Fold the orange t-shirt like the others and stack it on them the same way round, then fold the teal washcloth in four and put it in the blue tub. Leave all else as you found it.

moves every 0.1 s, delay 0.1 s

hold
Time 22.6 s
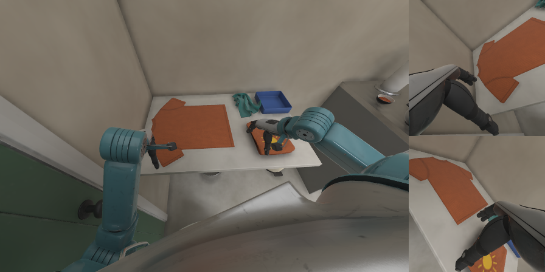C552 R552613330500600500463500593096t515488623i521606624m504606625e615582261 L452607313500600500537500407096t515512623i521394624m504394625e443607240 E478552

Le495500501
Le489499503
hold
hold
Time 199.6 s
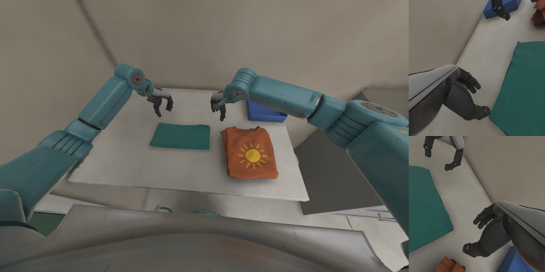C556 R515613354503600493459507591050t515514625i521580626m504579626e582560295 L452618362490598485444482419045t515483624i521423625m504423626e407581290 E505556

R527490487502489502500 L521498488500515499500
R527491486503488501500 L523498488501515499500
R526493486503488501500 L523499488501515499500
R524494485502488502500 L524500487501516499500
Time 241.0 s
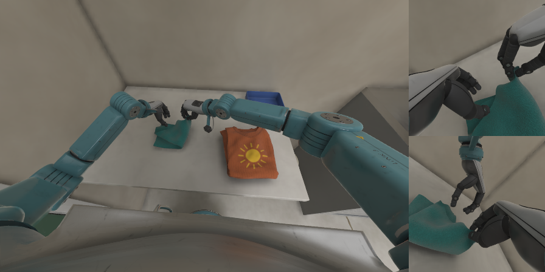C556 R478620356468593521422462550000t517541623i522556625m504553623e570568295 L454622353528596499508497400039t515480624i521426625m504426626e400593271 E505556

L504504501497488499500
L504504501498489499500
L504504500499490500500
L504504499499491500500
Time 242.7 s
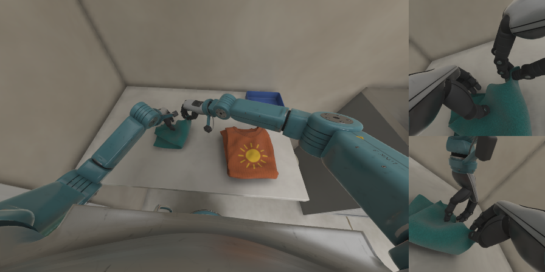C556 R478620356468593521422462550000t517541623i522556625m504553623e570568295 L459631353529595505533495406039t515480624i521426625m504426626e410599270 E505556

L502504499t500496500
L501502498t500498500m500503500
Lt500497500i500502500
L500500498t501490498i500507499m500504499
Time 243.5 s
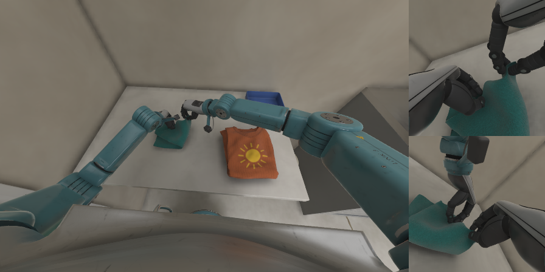C556 R478620356468593521422462550000t517541623i522556625m504553623e570568295 L460633352529596507533497406003t517457619i520442622m504436623e410600268 E505556

Li500505499m500505500
L500500498t500498500i500504500
Lt498517505i501492503m500494503
Lt498516505
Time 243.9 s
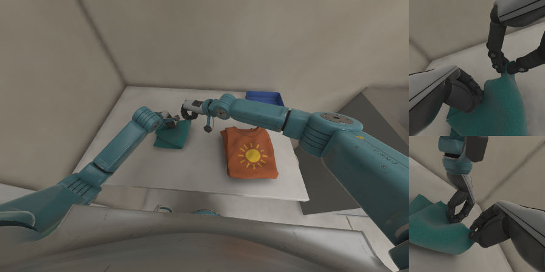C556 R478620356468593521422462550000t517541623i522556625m504553623e570568295 L460633351529596507533497406000t517455619i520444623m505442623e410600268 E505556

Lm500495502
hold
hold
Lm499500500
hold
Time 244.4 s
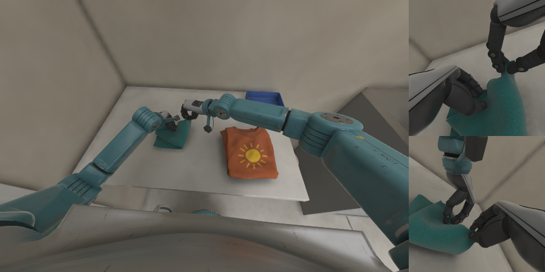C556 R478620356468593521422462550000t517541623i522556625m504553623e570568295 L460633351529596507533497406019t515470624i521436625m505435625e410600267 E505556

hold
hold
L500500501t500503500i500498500m500498500
L499499502t500504500i500497500m500496500
L499499503t500505500i500495500m501494500
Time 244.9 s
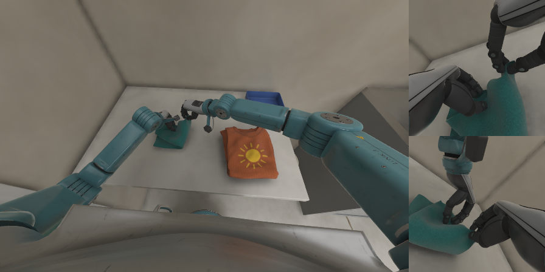C556 R478620356468593521422462550000t517541623i522556625m504553623e570568295 L460632352529596506533497406023t515472624i521434625m504434625e410600268 E505556

L499498503t500503500i500497500m501497500
L499498503t500505500i500495500m500496500
L499499503t500503500i500497500m500498500
R501500500 L499499503t500505500i500495500m500496500
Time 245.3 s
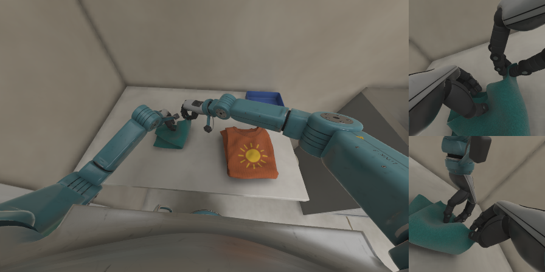C556 R478620356468593521422462550000t517541623i522556625m504553623e570568295 L459632353529596506533497406032t515476624i521430625m504429625e410600268 E505556

R502499500 L499499503
R503499500500501500500 L499497501499500500500
R503499500 L499496500498500499500
R504499500500501500500 L499494500498500499500
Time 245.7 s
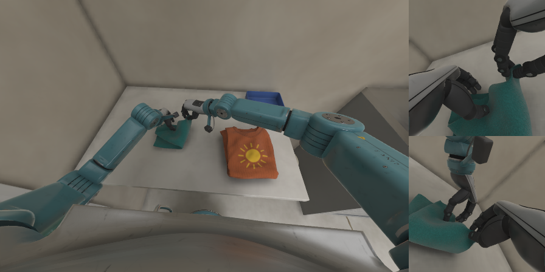C556 R479619356469593521422462550000t517541623i522556625m504553623e571568295 L459631353529596506533496406039t515480624i521426625m504426625e410600269 E505556

R504498501500501500500 L499494500497500499500
R504499501 L499493500497500499500
R504499501500501500500 L499492500497500499500
R504498500 L499492500497500499500
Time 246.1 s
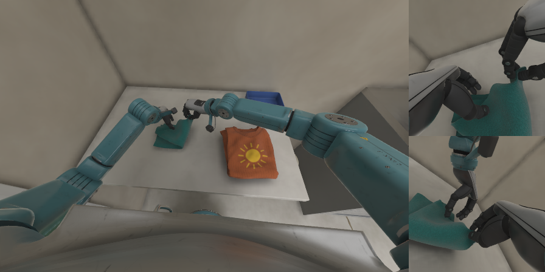C556 R481619356469593521423462551000t517541623i522556625m504553623e573568294 L459628353530595502533491406039t515480624i521426625m504426625e410599271 E505556

R503498500500501500500 L499493499497500499500
R503499500 L499494500497500499500
R503500500499501500500 L499496500
L499498500499500500500
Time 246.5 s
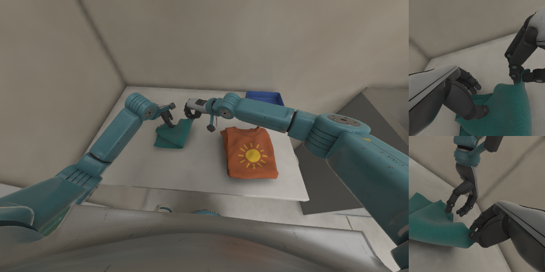C556 R482618356469593521424462552000t517541623i522556625m504553623e574568294 L458625353532595498533487406039t515480624i521426625m504426625e410597273 E505556

hold
hold
hold
L502500501499502499500
L503500502498505499500
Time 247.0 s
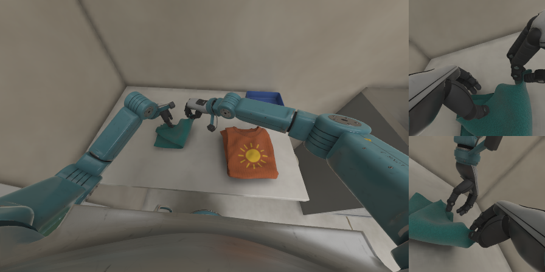C556 R483618356469593521424463553000t517541623i522556625m504553623e574568294 L458625353532595497532486406039t515480624i521426625m504426625e410597273 E505556

L503500503497508499500
L504500503496509499500t501500500
L505500503495510498500i500501500m500501500
L506499503495511498500i499500500
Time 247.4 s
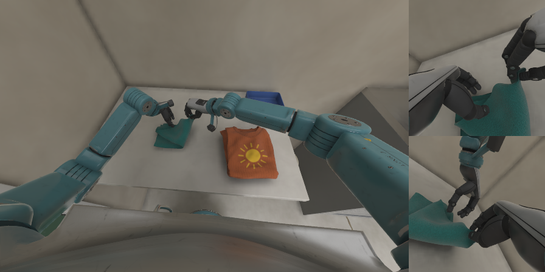C556 R483618356469593521424463553000t517541623i522556625m504553623e574568294 L460625354533594488521481404039t515480624i521426625m504426625e410595276 E505556

L506500503496512498500t500496500i500502500m500502500
L506500503496512498500t500499500i500501500m500501500
L506500502495512498500t500497500i500502500m500501500
L506501501495511498500t500501500i500499500
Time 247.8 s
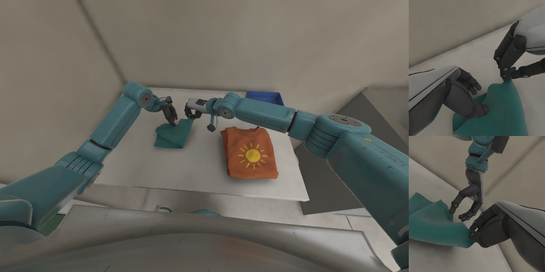C556 R483618356469593521424463553000t517541623i522556625m504553623e574568294 L462625355532592477503474403036t515478624i521427625m504427625e411593281 E505556

L506503501496510499500i500500501
L506505501496509499500i500500501
L506507501496508499500i500501500
L504507500497507499500t500498500i500503499m500502500
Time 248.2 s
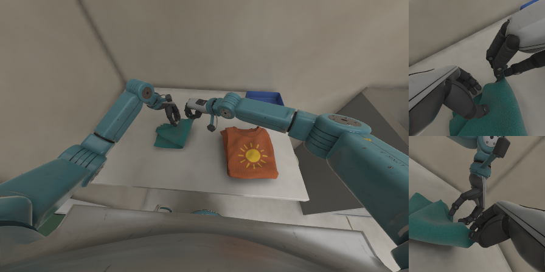C556 R483618356469593521424463553000t517541623i522556625m504553623e574568294 L465626354530589466489468406036t515479624i521427626m504428625e413590285 E505556

L501504498i500504499m500501500
L499502495t500493499i500506499m500502499
L498501494t500497500i500502500m500502500
L498500494t500496500i500502500m500502500
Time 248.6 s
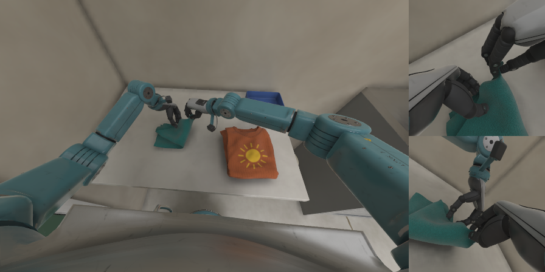C556 R483618356469593521424463553000t517541623i522556625m504553623e574568294 L465628353529588463484466407029t515475624i521432625m504430625e414590285 E505556

L498499495t500501501i500500501
L498500494t500499500i500501500
L498500494t500491498i500506498m500504499
L498500494t500496500i500504500m500505500
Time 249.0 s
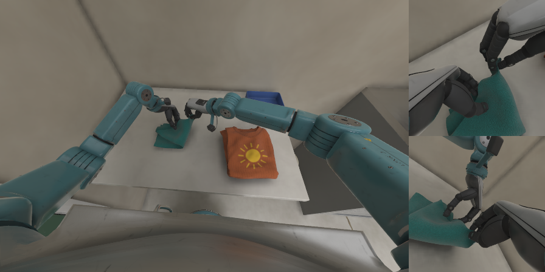C556 R483618356469593521424463553000t517541623i522556625m504553623e574568294 L464628351529588463484466407026t515474624i521433625m504431625e412591283 E505556

L498500495
L498500495t500499500i500499500m499500500
L499500496t501490498i500506498m500503499
Lt500501500i500501500m500501500
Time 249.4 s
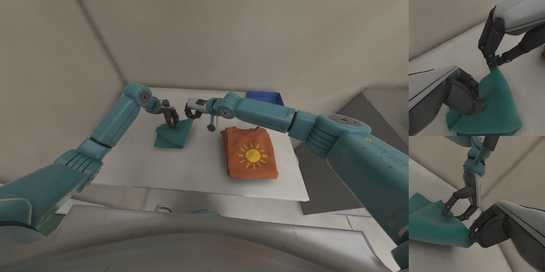C556 R483618356469593521424463553000t517541623i522556625m504553623e574568294 L464628348529588463484466407018t515469624i521437625m504435625e411592282 E505556

Lt500497499i500504500m500502500
Lt499505502i500497502m500500501
Li500498501
hold
Lt500501500i500499500
hold
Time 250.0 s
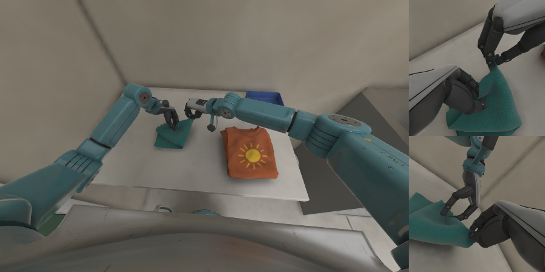C556 R483618356469593521424463553000t517541623i522556625m504553623e574568294 L464628348529588463484466407017t515469625i521437626m504437625e411592281 E505556

L500500499501498500500
L500500497503493501500
L501500496505490501500
L502500496506489501500
L501500497506489502500
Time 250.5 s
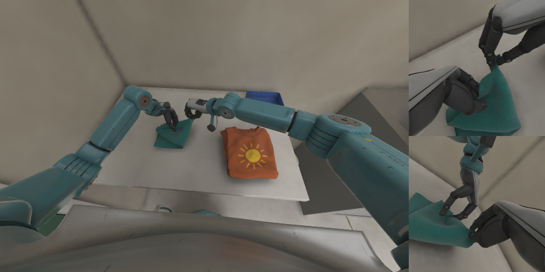C556 R483618356469593521424463553000t517541623i522556625m504553623e574568294 L464628347531590469493470405018t515469624i521437626m504437625e410594279 E505556

L501501497506489502500
L502501497506489502500
L503501497506489502500
L502500498504491502500t500498499i500502499m500501499
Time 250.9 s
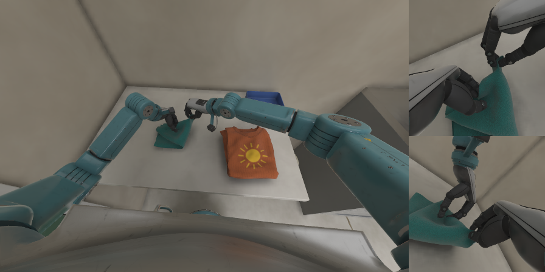C556 R483618356469593521424463553000t517541623i522556625m504553623e574568294 L464628347532593483509479403018t515469624i521437626m504437625e410597273 E505556

L500501500t501494498i500505498m500502499
Lt500499500i500502500m500501500
L499501502500500500500t500494499i500504499m500502500
L500500502t500502501i500499501m500501501
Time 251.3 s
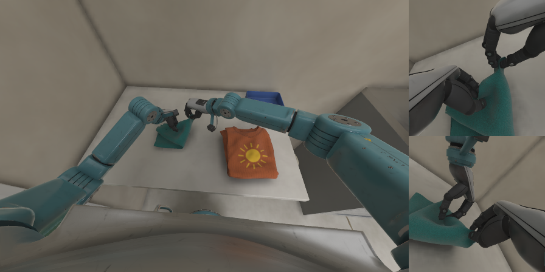C556 R483618356469593521424463553000t517541623i522556625m504553623e574568294 L465629347532594488517482403012t515466623i521440625m504438625e411598272 E505556

L500500503t500498501i500502501m500504501
Li500502501m500505500
L500501502t500497501i500505500m500506500
Lt500496500i500506500m500506500
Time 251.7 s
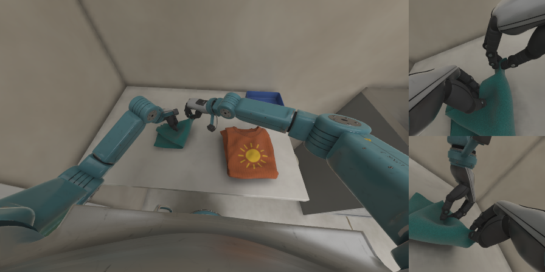C556 R483618356469593521424463553000t517541623i522556625m504553623e574568294 L465629348532594489517482403008t515465624i521442626m504442626e411598272 E505556

Lt500495500i500506500m500505500
Lt500494500i500506500m500506500
Li500507498m500506499
Lt500491499i500507498m500505499
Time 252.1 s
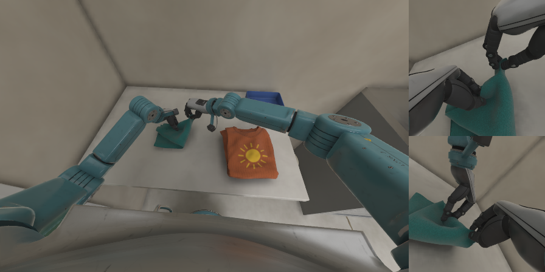C556 R483618356469593521424463553000t517541623i522556625m504553623e574568294 L465629348532594489517482403000t515463625i522446626m504448626e411598273 E505556

Lt500487495i499510496m500503498
Lt502477491i497517494m500505497
Lt503469486i496523490m501507496
hold
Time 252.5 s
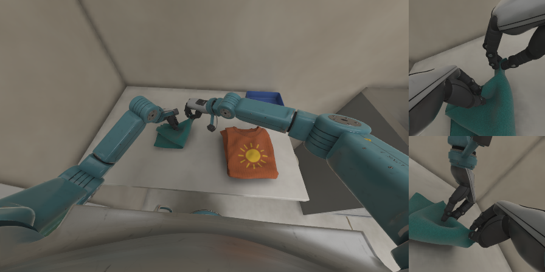C556 R483618356469593521424463553000t517541623i522556625m504553623e574568294 L465629348532594489517482403000t515461625i521446626m504454624e411598273 E505556

hold
hold
hold
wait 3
R498500500501499500500 L498496499500498500500
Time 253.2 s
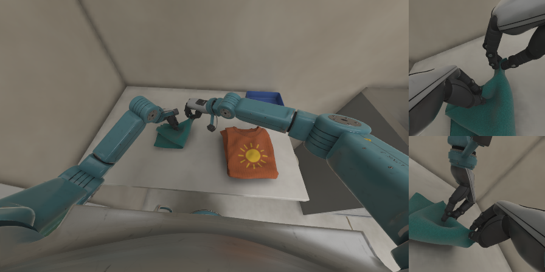C556 R483618356469593521424463553000t517541623i522556625m504553623e574568294 L465629348532594489517482403000t516460625i523447626m505457623e411598273 E505556

R496499499501498500500 L496493497500497500500
R493499498500497501500 L494491496500496500500
R492499498500497501500 L494490495500495500500
R492499498501497501500 L493490495500494500500
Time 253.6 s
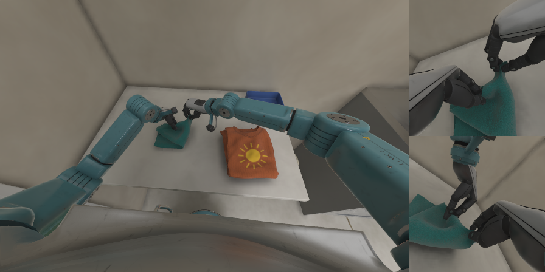C556 R480618355468592520422462550000t517541623i522556625m504553623e573567295 L463625346533594491523482404000t516460625i523447626m505457623e410598272 E505556

R491499497501497502500 L493491494500494501500
R490500497501497502500 L492493493499494501500e495498499
R490501497501497502500 L492494492498493501500
R490501496501497502500 L491495492498493500500
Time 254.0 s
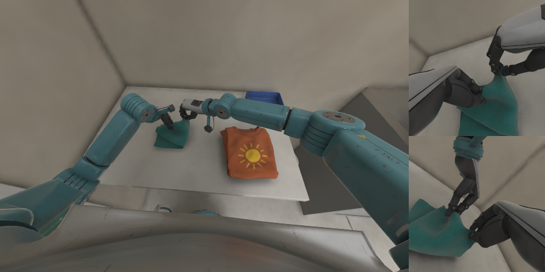C556 R476618354465591521421459546000t517541623i522556625m504553623e571567295 L460622344532594493531482407000t516460625i523447626m505457623e409598271 E505556

R491502496501497502500 L492495492498493500500
R492502496501497502500 L492496493498493501500
R492502497501498502500 L493497494498494501500
R493502497501498502500 L494499494499495501500
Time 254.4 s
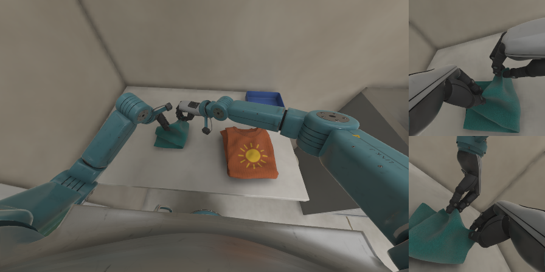C556 R473618353461590520421456542000t517541623i522556625m504553623e568567295 L456620341532594494541480411000t516460625i523447626m505457623e408598270 E505556

R495502498501498501500 L495500495499496501500
R497501499 L497500497
R499500500
hold
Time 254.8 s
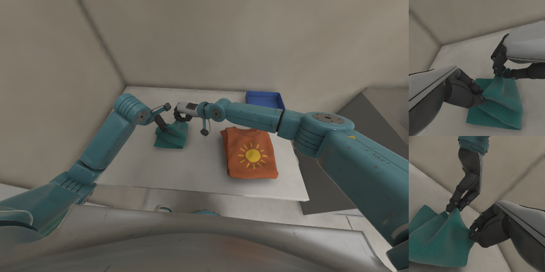C556 R470619352460589520420455540000t517541623i522557625m504553623e567568295 L455620339532595494545479413000t516460625i523447626m505457623e407599269 E505556

hold
R499500498500499501500e501497501 L499499496
R498500495e501497501 L498498493499499499500
R498500493500498500500 L498496491498498499500
R497500491500498500500 L498496489498498499500
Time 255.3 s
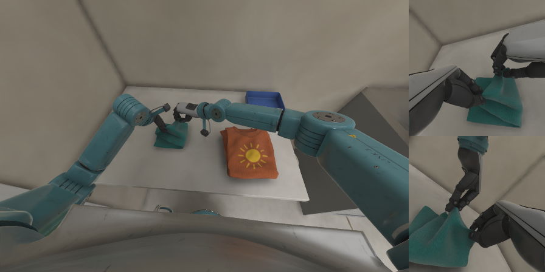C556 R470619351459589520420454540000t517541623i522557625m504553623e567567295 L454620338532594494545479413000t516460625i523447626m505457623e407599268 E505556

R496500490500498500500 L497496487498498499500
R496499490501498501500 L497496487497498500500
R496500491501498501500 L497495488497498500500
R496501491500498500500 L497495488498498499500
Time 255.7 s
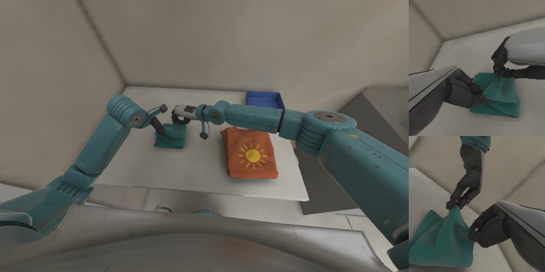C556 R468619347458589519419454537000t517541623i522557625m504553623e568568295 L453618333533594492548475416000t515460625i523447626m505457623e406599266 E505556

R497500493500498500500 L497496489498498499500
R498500494500498500500 L498497492
R499500497 L499498496
hold
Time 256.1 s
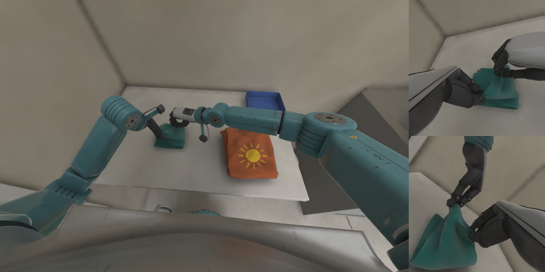C556 R467619344457588518419453534000t517541623i522557625m504553623e568568295 L452616328535593490550473418000t515459625i523447626m505457623e405599264 E505556

hold
hold
hold
R498502501 L498501500499499500500
R496504502501500501500e495507498 L495503500499498500500
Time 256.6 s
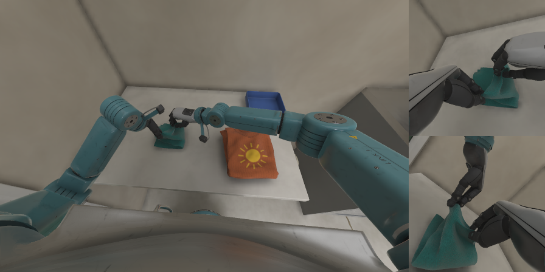C556 R467619344457588518418453534000t517541623i522557625m504553623e568568295 L452616328534593490550472418000t515459625i523447626m505457623e405599264 E505556

R494506503e492509497 L493505500499497500500
R493507504501499501500e490509497 L493506500499496500500
R492507505501499501500e488511496 L492507500499496500500
R491508506501499502500e486515493 L492508500499496500500
